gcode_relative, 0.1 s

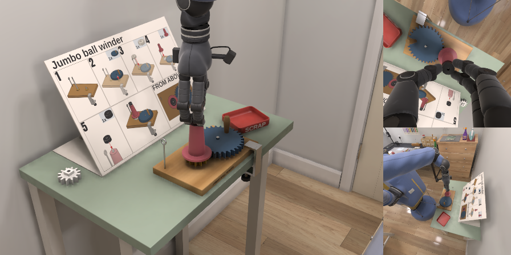R 591 51 156, -1 0 -100, -52 85 1, 19, tips 0 -22 176, 15 21 178, -15 19 178. Base. Camera -44 681 651, 62 -60 -51, -70 -71 -1

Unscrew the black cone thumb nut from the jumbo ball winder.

G91 G1 X0.1 Y1.1 Z0.2 A0.0 B0.2 C11.0 S4.3
